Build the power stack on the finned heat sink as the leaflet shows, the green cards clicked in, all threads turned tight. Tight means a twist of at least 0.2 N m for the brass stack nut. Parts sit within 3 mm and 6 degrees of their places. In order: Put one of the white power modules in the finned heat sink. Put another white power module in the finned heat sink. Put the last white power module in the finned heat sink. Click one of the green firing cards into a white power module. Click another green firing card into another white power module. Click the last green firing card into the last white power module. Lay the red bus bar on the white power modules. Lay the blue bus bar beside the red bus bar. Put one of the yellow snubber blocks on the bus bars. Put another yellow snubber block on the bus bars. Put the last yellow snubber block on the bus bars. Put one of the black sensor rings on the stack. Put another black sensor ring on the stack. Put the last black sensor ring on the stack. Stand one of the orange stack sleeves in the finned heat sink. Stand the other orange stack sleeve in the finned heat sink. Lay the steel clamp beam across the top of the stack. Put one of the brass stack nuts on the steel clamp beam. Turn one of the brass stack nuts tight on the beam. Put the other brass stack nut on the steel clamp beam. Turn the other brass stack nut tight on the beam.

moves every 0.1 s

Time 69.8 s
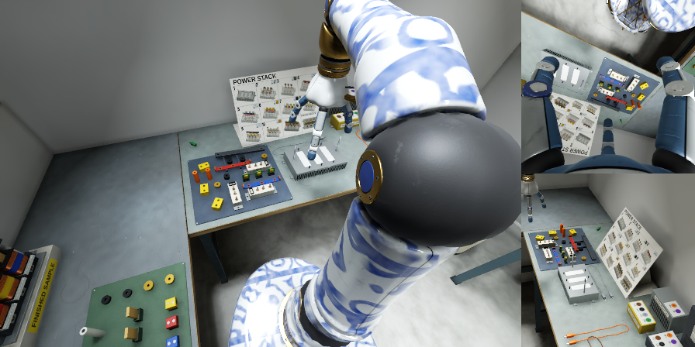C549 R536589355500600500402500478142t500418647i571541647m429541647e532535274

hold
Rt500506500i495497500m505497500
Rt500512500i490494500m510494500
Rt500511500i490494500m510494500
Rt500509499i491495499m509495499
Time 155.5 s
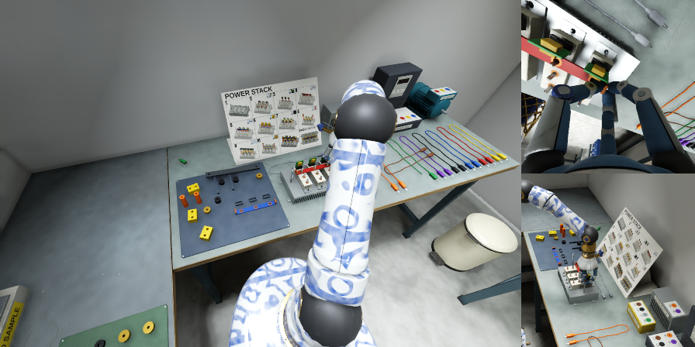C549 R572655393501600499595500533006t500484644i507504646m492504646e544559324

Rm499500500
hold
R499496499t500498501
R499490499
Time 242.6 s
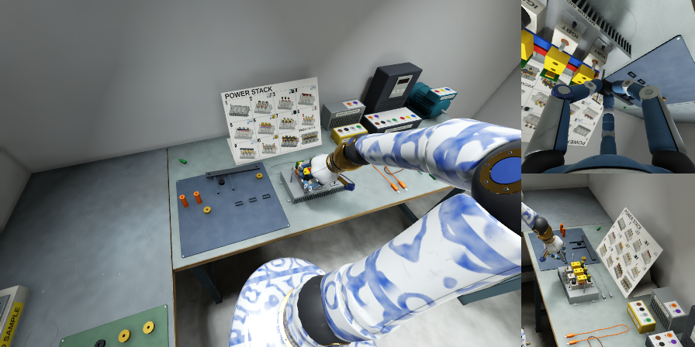C549 R538645363470588537413490452015t500482646i512508645m488508646e562541276

R472500488493525496500i496498498m504497498
R474503489492524497500t500505498i496497498m505496498e407488501
R475503490493524498500e397498501
R476502492493524498500e404508498
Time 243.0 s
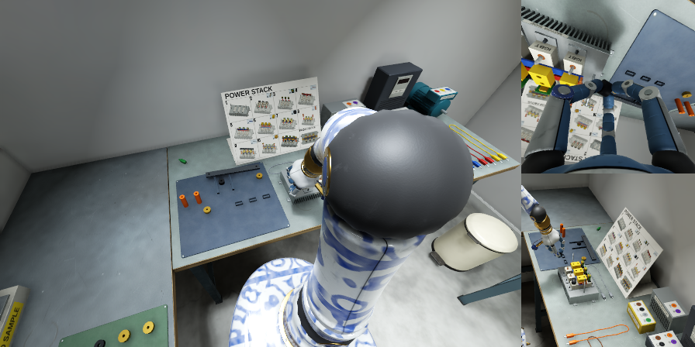C549 R529646359485592536402491483014t500483646i511509645m489507646e525536275

R475499492494524498500m504497498
R477502491492525499500
R477502492492525500500
R478503493492525500500e444528497
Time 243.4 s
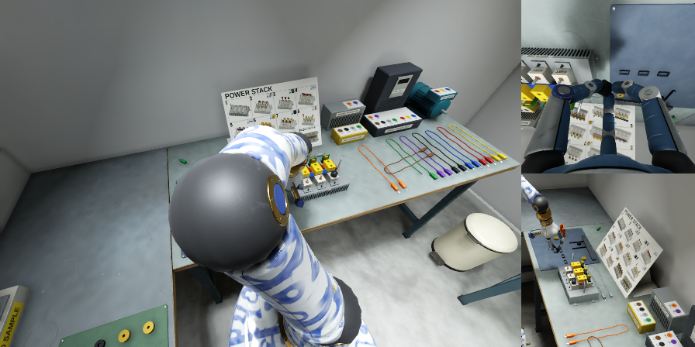C549 R519646355501596528403494524013t500483646i511508645m489508646e495544272

R478504492492525501500e451529499
R477506492492525502500
R479508492492525503500t499505498i498496499
R480511493492526504500
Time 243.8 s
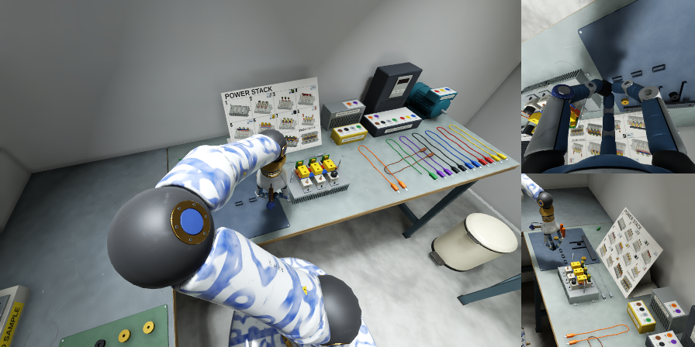C549 R511648351506598517416496553013t500483646i511508645m489508646e477555272

R481514494493526504500e478522509
R484520495493525504500e481521513
R487526496494525505500e486519518
R490530497495524506500e489517520
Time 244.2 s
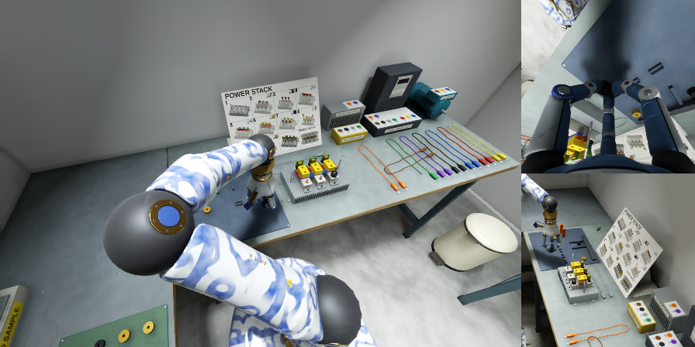C549 R503658349504600504445499583013t500483646i511508645m489508646e469564277

R490532497496522506500
R492528497497515504500
R494521498498508503500
R497511498
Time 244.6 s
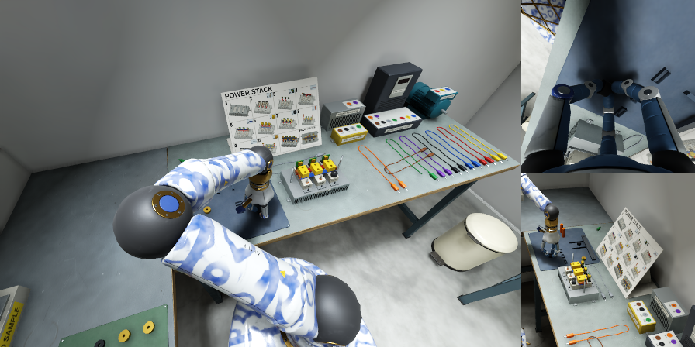C549 R500668348500600500461500592013t500483646i511508645m489508646e466570283

hold
hold
R500499500
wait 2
R500501500
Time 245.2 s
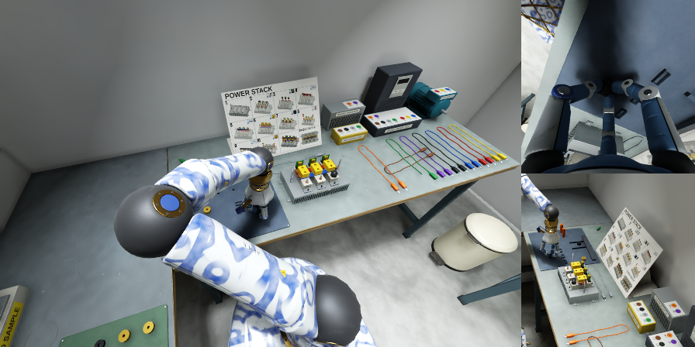C549 R500669347499600500461500592013t500483646i511508645m489508646e466570283

R500503500
R500503500
R500502500
hold
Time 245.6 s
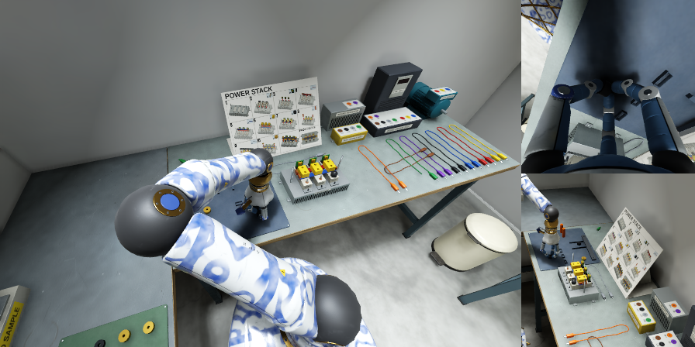C549 R500670347499600500461500592013t500483646i511508645m489508646e466570284

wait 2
Rt500503499i499498499m501498499
Rt500499500i499500500m501500500
Ri501501500m499501500
Rt500498500i502501500m498501500
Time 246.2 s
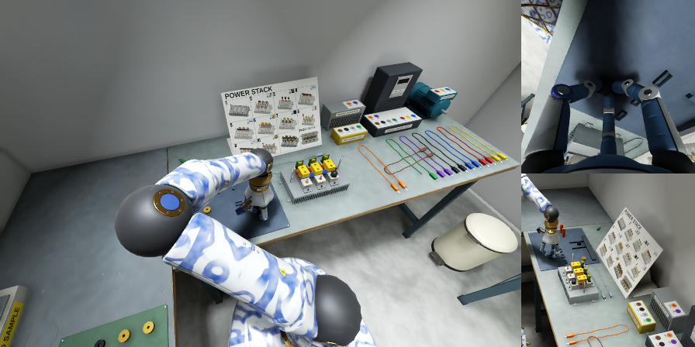C549 R500670347499600500461500592015t500481646i511509645m489508646e466570284

Rt500498500i503501500m497501500
Rt500497500i504502500m496502500
Rt500494500i508504501m491504500
Ri508503501
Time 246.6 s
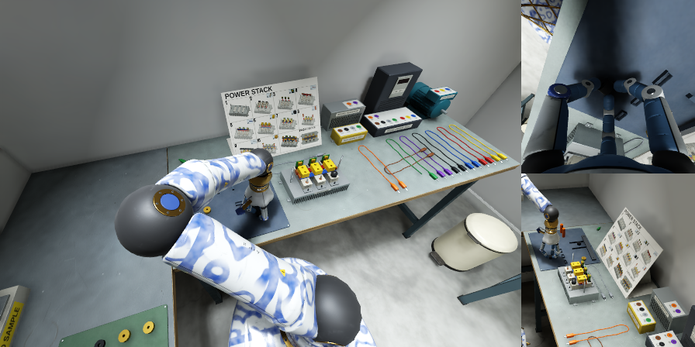C549 R500670347499600500461500592024t500478646i516511645m484510646e466570284

hold
hold
Ri502501500m498501500
hold
R500499502
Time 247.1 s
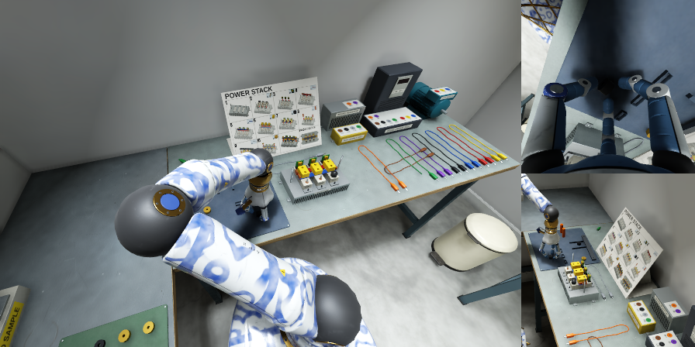C549 R500670347499600500461500592035t500474646i522513646m478513646e466570284

R500498504
R500497506
R499496506
R498496506
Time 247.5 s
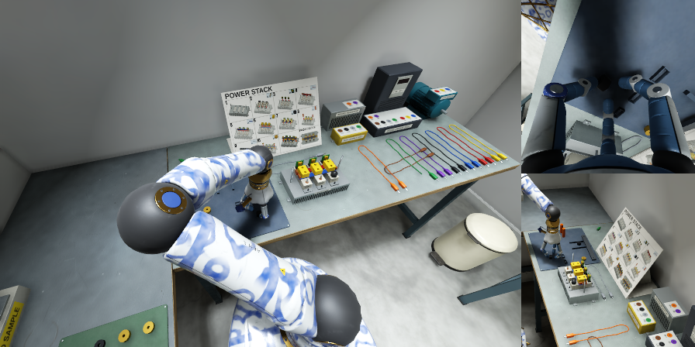C549 R499669349499600500461500592036t500474646i522513646m478513646e466570285

R498497506
R498497507
R498498507
R499496504
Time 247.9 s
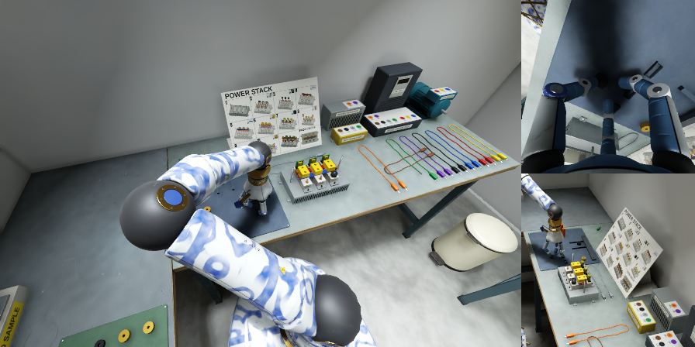C549 R498668352499600500461500592036t500474646i522513646m478513646e466571286

R501493499
R502490495
R502490494
R501492496
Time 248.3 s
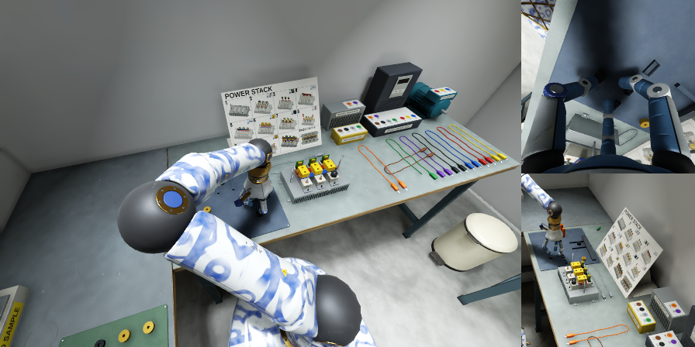C549 R499664351499600500461500592036t500474646i523513646m478513646e467569284

hold
R500499499
hold
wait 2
R500494500
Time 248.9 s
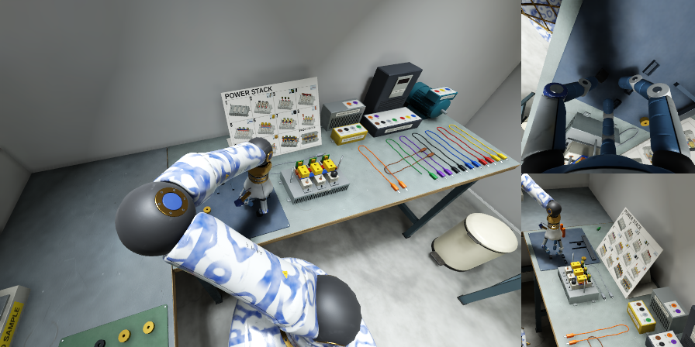C549 R499663350499600500461500592036t500474646i523513646m478513646e467568283

R500487500
R500484500
R500486500e500498494
R501492500
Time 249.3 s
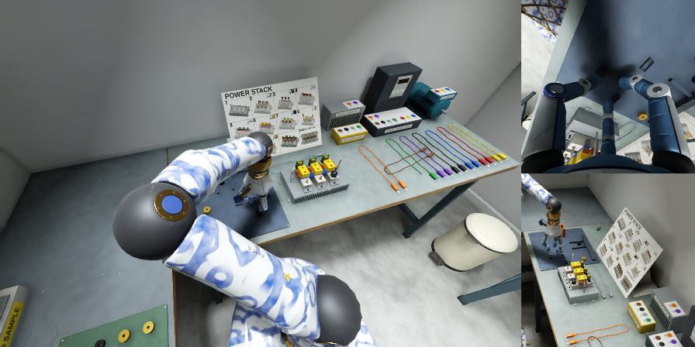C549 R499658350499600500462500592036t500474646i523513646m478513646e468566281

R500497500
hold
hold
hold
R500498500501500500500
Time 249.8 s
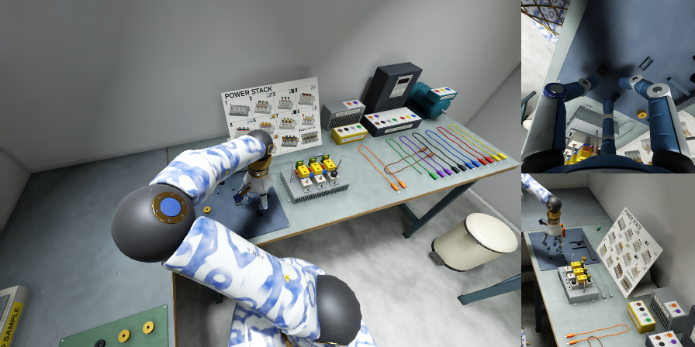C549 R499657350499600500461500592036t500474646i523513646m478513646e468566281

R498494501502500500500
R495487501503499500500
R493480500505499500500e506488482
R492473500507499500500e511483476
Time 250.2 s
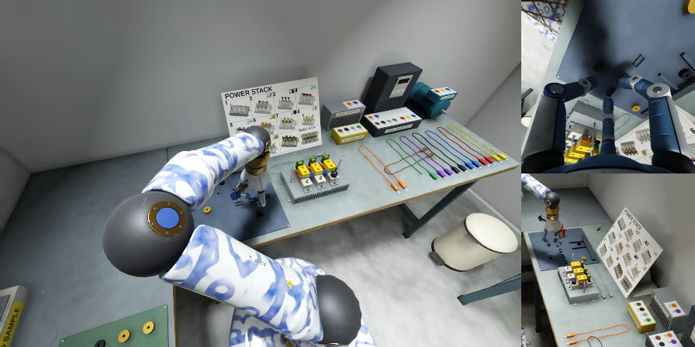C549 R497651351499600506461494592036t500474646i523513646m478513646e469564276

R490468499508499501500e515481471
R489464498508499502500e519480468
R490460496509499503500e524477467
R492458495509500505500e530475467
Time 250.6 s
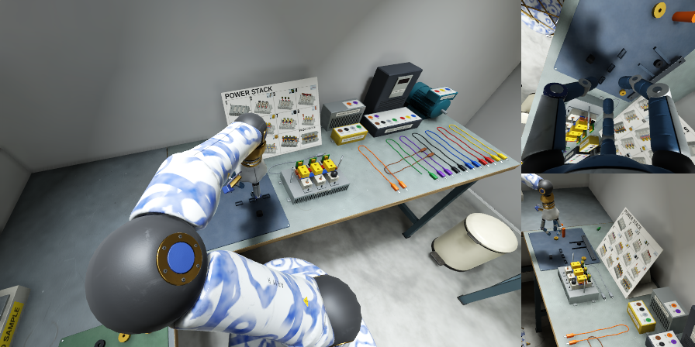C549 R493635350495598518460482590036t500474646i523513646m478513646e477556263

R495460494508500506500e537475469
R498463494507501507500e543475473
R501467494505502508500e548475479
R504474496503503508500e552477487
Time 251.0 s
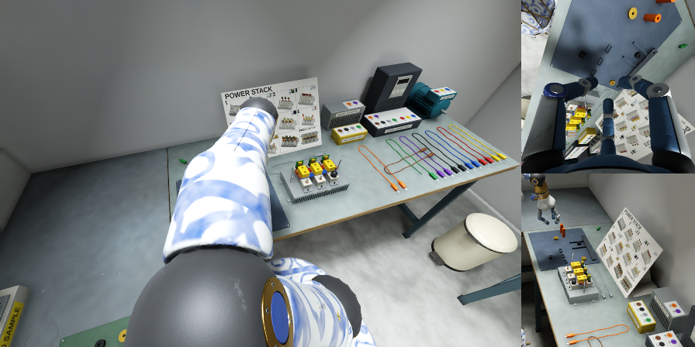C549 R492621348485595527464470588036t500474646i523513646m478513646e494545252

R507483498501503508500e554479495
R508492500499503508500e552482505
R509502502496504507500e549485514
R508512504494504505500e544489523
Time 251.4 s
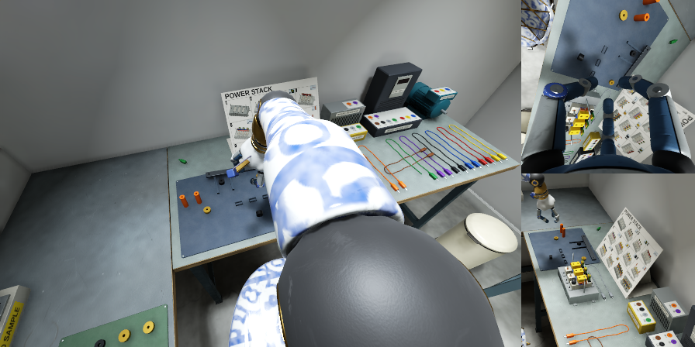C549 R495619348477594525472469591036t500474646i523513646m478513646e516537254

R507521505493503503500e538492530
R505528505492503500500e529495535
R504534504491503498500e520498538
R503537503491503496500e512500539
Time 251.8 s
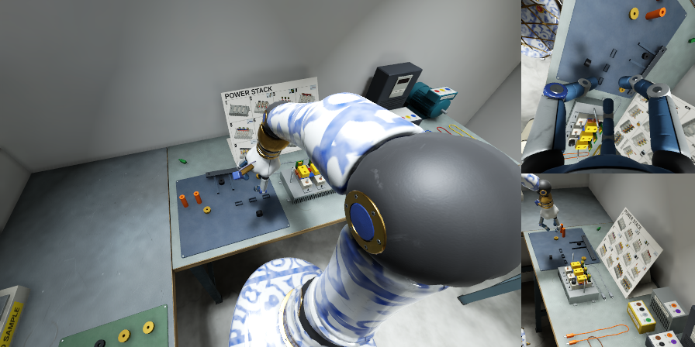C549 R497632350478597514476481595036t500474646i523513646m478513646e528535268

R503539500492502495500e505502537
R503538499493501493500e498504534
R502536498494500492500e493506531
R502533498495500492500e489506527
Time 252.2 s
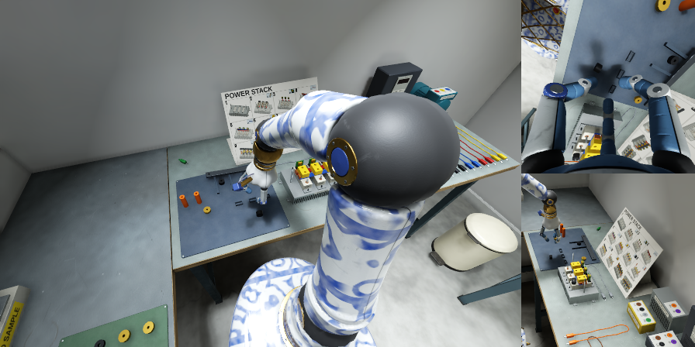C549 R499648349488599504476493597036t500474646i523513646m478513646e528536283

R503529497496500492500e488506522
R504524497497500492500e488506517
R503519498498500494500e489505513
R503513498499500495500e491503509
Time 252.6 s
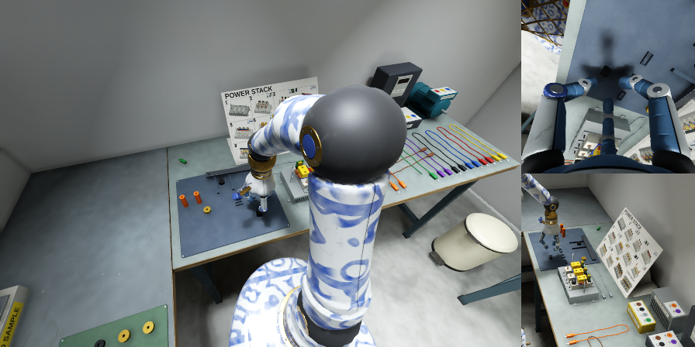C549 R500657348498600500476499597036t500474646i523513646m478513646e523539291

R502508498e494502506
R501504499
hold
hold
hold
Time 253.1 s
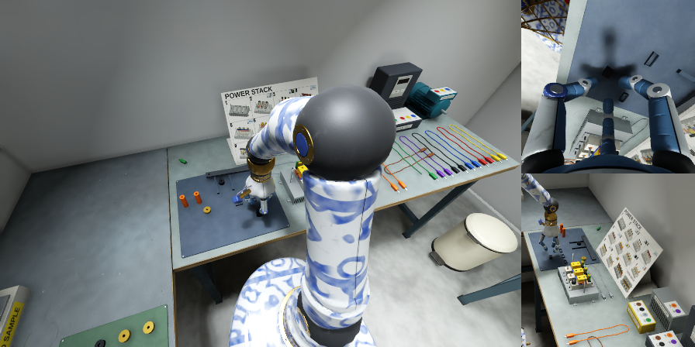C549 R501659348499600500476500597036t500474646i523513646m478513646e522540292

R499508501
R498517502500502499500
R497525502499504499500
R498527501500504499500
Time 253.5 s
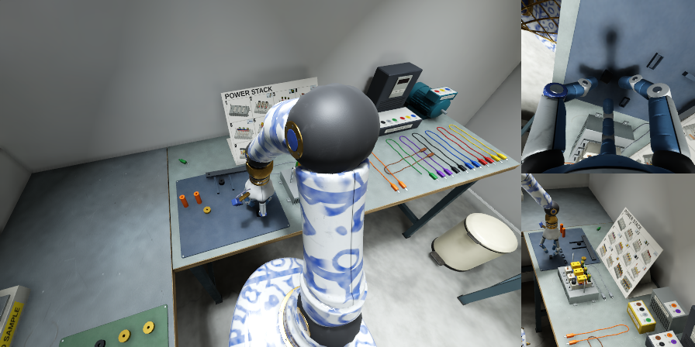C549 R500665348501600500478500598036t500474646i523513646m478513646e519542297

R499523500500503500500
R500515500500502500500
R500506503
R499500505
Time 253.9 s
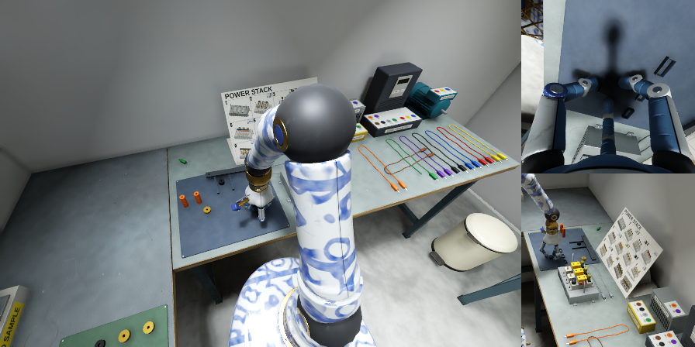C549 R500672348501600499481501598036t500474646i523513646m478513646e517544302

R499496507
R499496506
R499496506
R499497507
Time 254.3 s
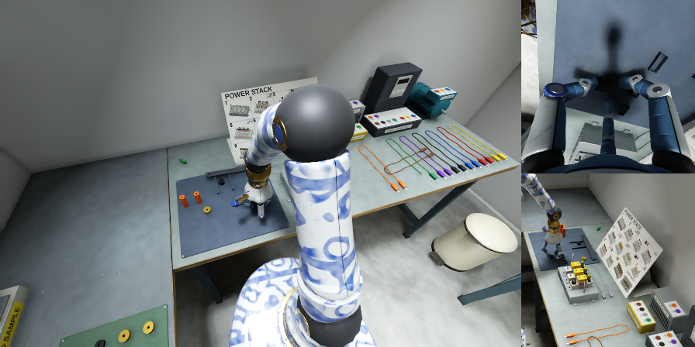C549 R499671351501600500481501598036t500474646i523513646m478513646e517545303

R499498507
R499498507
R499498507
R499498506
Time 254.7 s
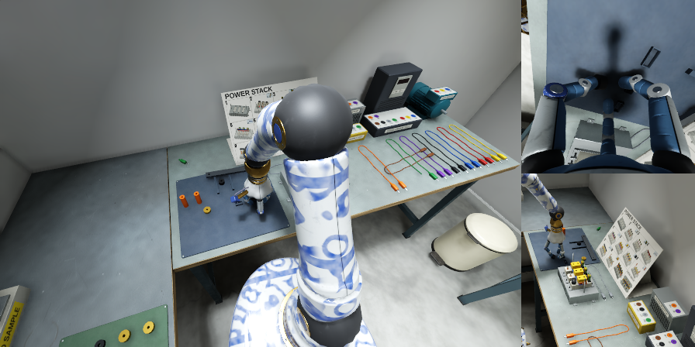C549 R499670354501600499481501598036t500474646i523513646m478513646e517545304

R500496501
R501493496
R501491492
R501491493
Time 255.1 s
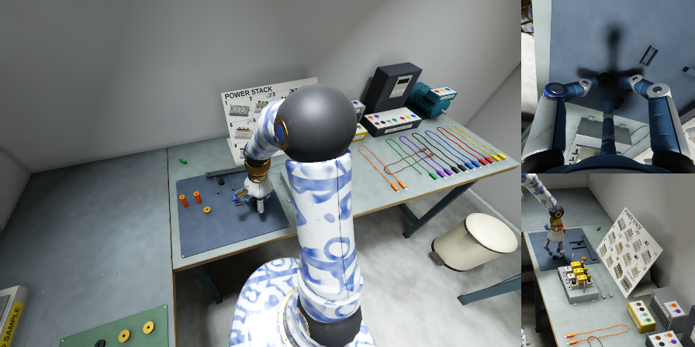C549 R499668354501600500481500598036t500474646i523513646m478513646e517544302

R501495495
hold
hold
hold
hold
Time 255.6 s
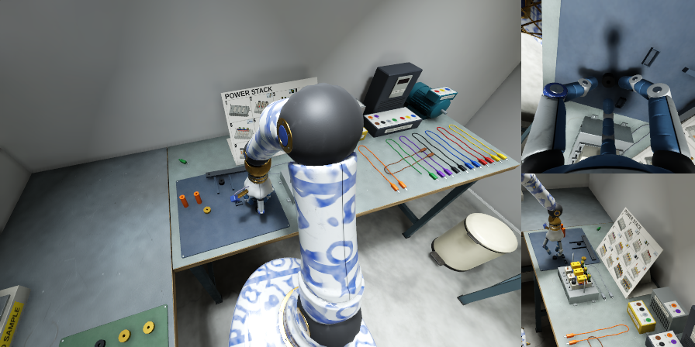C549 R499666352501600500481501598036t500474646i523513646m478513646e518543300

R500505501500499501500t500501500i499499500m500499500
R501510501t500504499i495497498m505497498
R501514501500498500500t500501500i499499500m500499500
R501515500501498500500t500503499i496497499m504498499
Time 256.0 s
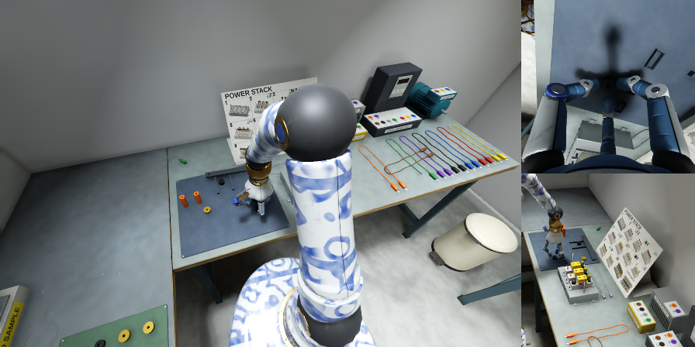C549 R499671352500600500479500598031t500476646i520512646m479512645e517545303

R500513500t500499500i501501501m499501501
R500509500t500501500i498499500m502499500
R500505500t500499501i502501501m499501501
Rt500499501
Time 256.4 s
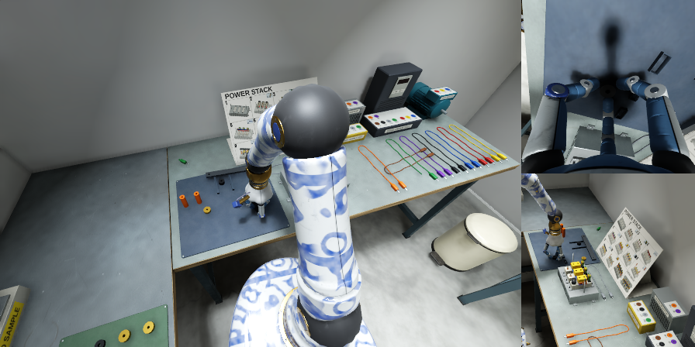C549 R499674352500600500479500598029t500477646i519511646m480512646e516546305

hold
Rt500498501i502501501
Rm498501501
Rt500497501
Rt500501501i499499501m501499501
Rt500504501i496498501m503498501
Ri496498500m504498500
Rt500506500i495497500m505497500
Rt500506500i495497500m505497500
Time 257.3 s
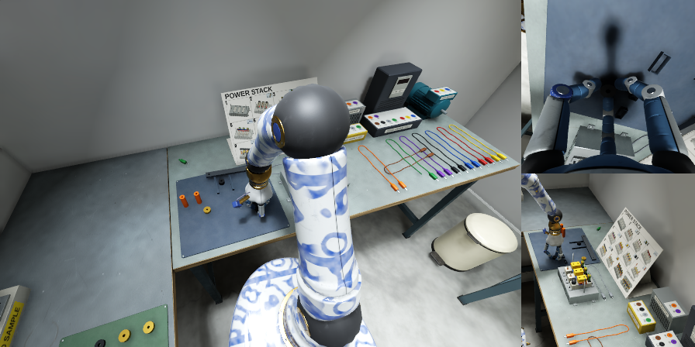C549 R500674352500600500479500598023t500480647i517510647m483510647e516546305

Rt500506500i495497500m504497500
Rt500502499i498499499m502499499
Rt500505497i493496496m506496496
Rt500507496i490494495m509495495
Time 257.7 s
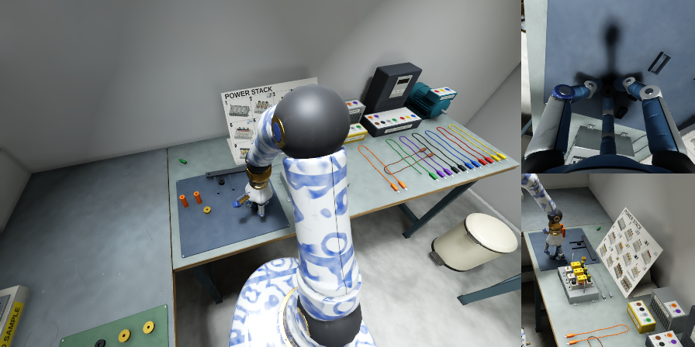C549 R499674352500600500479500598019t500482647i515509647m485509646e516546305

Ri491495495
hold
hold
R501493501
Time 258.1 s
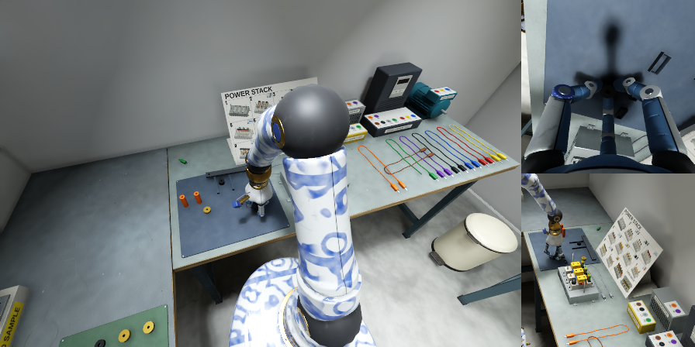C549 R500674352500600500479500598018t500483646i515509646m485509646e516546305

R503484501
R511473504500499500500
R521467509500498500500
R532466515500497500500
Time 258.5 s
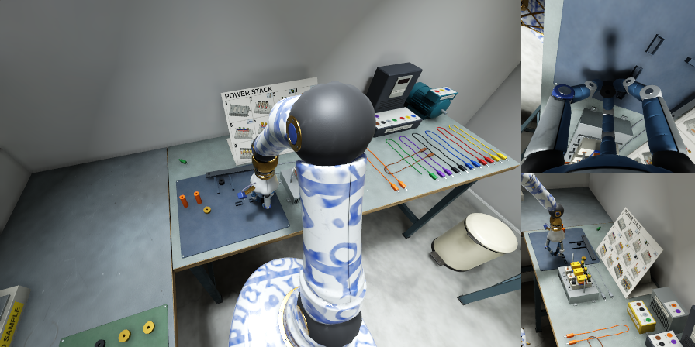C549 R505662355500600500477499597018t500483646i515509646m485509646e521543299

R541468518499497500500
R546470519499496499500
R548472521500496499500
R548473521500496499500
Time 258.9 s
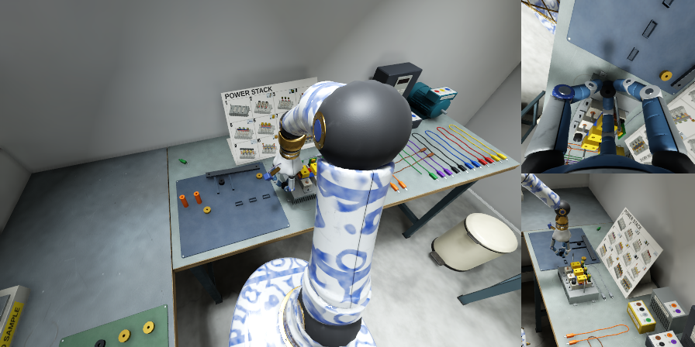C549 R524650363500600500472500596018t500483646i515509646m485509646e528540296

R547476521500496499500
R545485519500497499500
R539496517500498500500i493494496m508495496
R525507511
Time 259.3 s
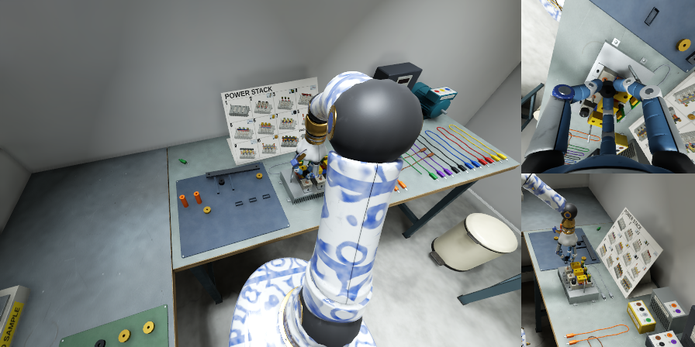C549 R542645371500600499468501595018t500483646i515508646m485509646e532542300

R511514505500499499500
R502511501
hold
hold
hold
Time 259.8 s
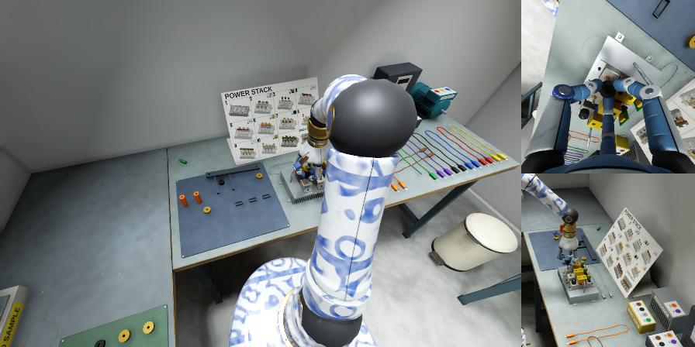C549 R543649371501600499467501594018t500483647i515508646m485509646e533543303

hold
R500504499
R501508499
R501508500m507494496
